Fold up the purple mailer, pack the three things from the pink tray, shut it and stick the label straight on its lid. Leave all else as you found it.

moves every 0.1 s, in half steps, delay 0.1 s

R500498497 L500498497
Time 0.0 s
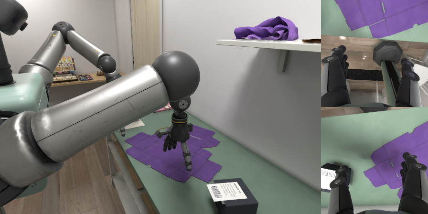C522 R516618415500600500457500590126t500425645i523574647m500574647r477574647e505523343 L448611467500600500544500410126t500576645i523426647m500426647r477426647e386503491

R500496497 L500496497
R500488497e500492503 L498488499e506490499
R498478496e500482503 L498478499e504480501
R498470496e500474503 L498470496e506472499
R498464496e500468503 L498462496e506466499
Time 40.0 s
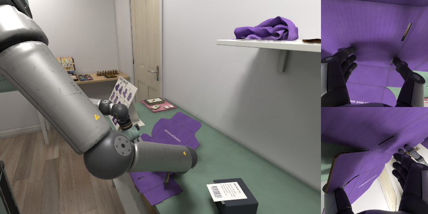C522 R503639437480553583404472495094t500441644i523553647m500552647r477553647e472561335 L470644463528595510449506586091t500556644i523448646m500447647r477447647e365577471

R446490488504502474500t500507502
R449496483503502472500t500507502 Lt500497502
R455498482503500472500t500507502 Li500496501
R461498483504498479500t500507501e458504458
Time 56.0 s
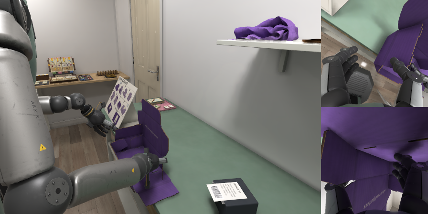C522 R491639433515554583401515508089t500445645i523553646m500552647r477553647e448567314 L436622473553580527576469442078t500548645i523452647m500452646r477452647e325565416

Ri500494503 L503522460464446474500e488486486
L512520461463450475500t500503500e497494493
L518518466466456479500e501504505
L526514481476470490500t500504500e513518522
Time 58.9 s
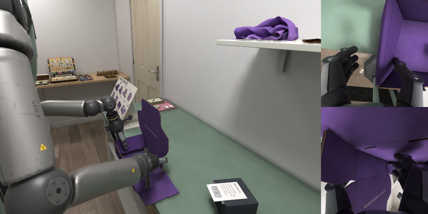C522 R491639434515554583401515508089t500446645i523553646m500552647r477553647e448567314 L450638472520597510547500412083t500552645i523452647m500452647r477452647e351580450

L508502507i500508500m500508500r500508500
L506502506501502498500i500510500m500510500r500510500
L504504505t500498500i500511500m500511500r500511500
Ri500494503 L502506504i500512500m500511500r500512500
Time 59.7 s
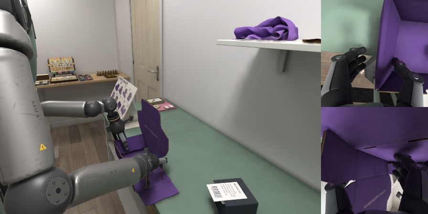C522 R491639433515554583401514508089t500445645i523553647m500552647r477553647e448567314 L451639472521597511546500411061t500552645i523474647m500473647r477473647e352580450

L502506501i500512500m500512500r500512500
L502506501t500493500i500500499m500500499r500501499
Ri500495502 L500506500t500490501i500498499m500498499r500498499
Rt500502501 L500508500499500502500t500488500i500500499m500501499r500501499
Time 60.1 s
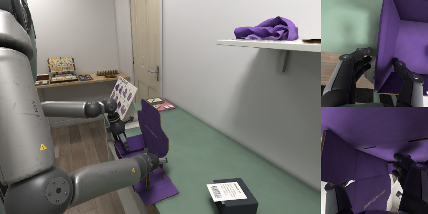C522 R491639433515554583401514508089t500445645i523553647m500552647r477553647e448567314 L451640471521597511546500411048t500551644i523486647m500485647r477485647e352580449

Lt500490500
L501506503
L501506503t500494500i500502500
L501504503t500494500i500502500m500502500r500502500
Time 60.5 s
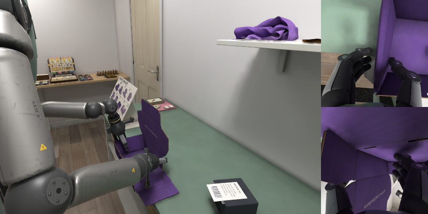C522 R491639433515554583401514508090t500445645i523553647m500552647r477553647e448567314 L451641471520597511546500411039t500542645i523485646m500485646r477486646e353580449

Ri500495501 L502504501i500503500m500502500r500502500
L500506500499500502500t500495500m500502500r500502500
Rt500503500 L500506500t500495500i500503500m500503500r500503500
L502506501
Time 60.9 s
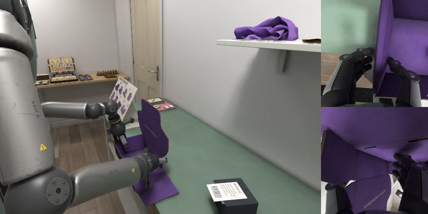C522 R491639434515554583401515508090t500445645i523553646m500552647r477553647e448567314 L452642470520597510546500411033t500539645i523488646m500487646r477488646e353580448

L502506501t500495500i500503500m500503500r500503500
Lt500494499i500503499m500503499r500503499
L500506500t500493499i500504499m500504499r500504499
Rt500502500 Lt500493498i500504499m500504499r500504499
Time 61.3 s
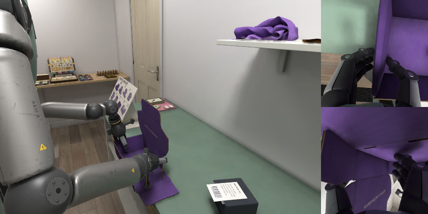C522 R491639434515554583401515508089t500445645i523553646m500552647r477553647e448567314 L452643470519598510546500411027t500535645i523491646m500491646r477491646e354580448

L502504501499500502500t500493499i500504499m500504499r500505499
Ri500494503 L503506499t500493499i500505499m500505499r500505499
L502506497t500493499i500506499m500505499r500506499
L503506495t500492499m500506499r500507498
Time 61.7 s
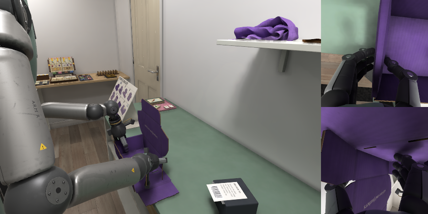C522 R491639434515554583401515508090t500445645i523553646m500552647r477553647e448567314 L452644470519598510546500411021t500531644i523493646m500493646r477492646e354580448

L503506495i500507498m500507498
Ri500495502 Lt500491498i500508497m500508497r500508497
L502504497t500490498r500509497
Rt500503500 L502502497i500509496m500509496r500509496
Lt500489497r500509496
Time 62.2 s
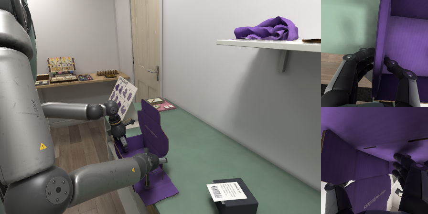C522 R491639434515555583401514508090t500445645i523553647m500552647r477553647e448567314 L452643470519598510546500411020t500530644i523493646m500493646r477493646e354580448

L503498495
L503496495t500488497i500510496m500510496r500510496
Ri500496502 L505494496t500487497
L505492496i500511495r500511495
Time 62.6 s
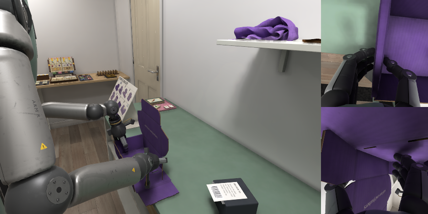C522 R491639434515555582401514508089t500446645i523553647m500552647r477553647e448567314 L452643470518598510546501411017t500529644i523494646m500493646r477493646e354580449

L503490495t500487496m500511495r500512495
Rt500502501 L504488493t500487496i500511494r500512494
L506486494i500512494m500512494r500512494
L506486494t500487496r500513494
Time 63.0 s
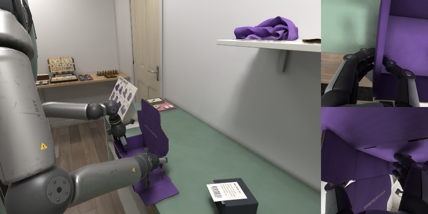C522 R491639434515555582401514508089t500446645i523553646m500552647r477553647e448567314 L451643470518598510546501411014t500526644i523494646m500494646r477494646e354580449

L506486494i500513494m500513494
L506486494t500484495i500517493m500517493r500517493
L506486494t500484494r500517492
L507486492r500517492
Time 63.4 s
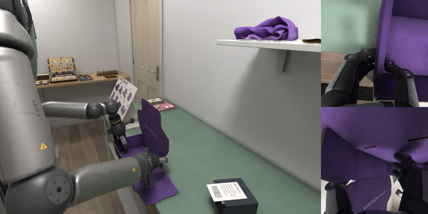C522 R491639434514555583401514508090t500445645i523553646m500552647r477553647e448567314 L451642470518598510546501411009t500523643i523496646m500496646r477495646e354580450

L508486491t500490496r500514493
L510486492t500493498i500512494m500512494r500513494
L510490492t500495498i500511494m500511494r500512494
L508496491t500497499i500510495
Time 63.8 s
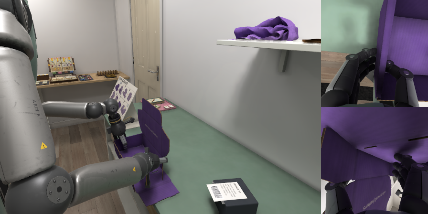C522 R491639434514555583401514508090t500445645i523553646m500552647r477553647e448567314 L451641471518598511546501411005t500520643i523498646m500498646r477497646e354580451

L508502491t500498499m500510495r500511494
L508506491i500509495
Rt500504500 L508508491t500499500m500509495r500510495
L509508489
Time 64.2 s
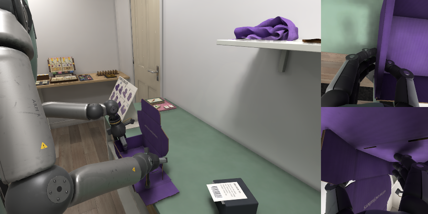C522 R491639434515555582401515508090t500445645i523553646m500552647r477553647e448567314 L451643471518598510546501411005t500521643i523498646m500498646r477498646e354580449

L509510489
L507512488t500494498i500506498m500506498r500506498
L507512488
Lt500493497r500506497
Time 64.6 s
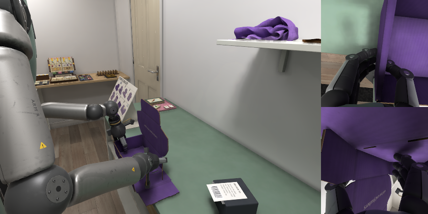C522 R491639434515555582401515508089t500446645i523553646m500552647r477553647e448567314 L451644471519598510546501411005t500521643i523498645m500498645r477498646e354580448

Rt500502500 Lt500495498i500507497m500507497
Li500507497m500507497r500507497
L506506490t500496499
L506502490
L506496490
L506490490
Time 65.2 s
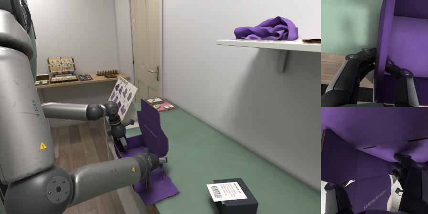C522 R491639434515555582401515508089t500445645i523553646m500552647r477553647e448567314 L451644471519598510546501411005t500520642i523497646m500497646r477496646e354580448

L508488491
Lt500497499
L507494492t500498499
Ri500497503 L507498492t500499500
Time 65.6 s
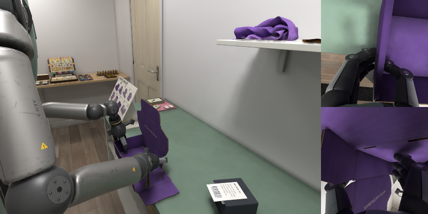C522 R491639434514555582401515508089t500446645i523553646m500552647r477553647e448567314 L451644471518598510546501411006t500519642i523496647m500496647r477495647e354580449

Rt500502501 L505502491i500508496m500508496
L505506491t500499500
L505508491r500507497
Ri500497502 L506510490t500499500i500507497m500507497
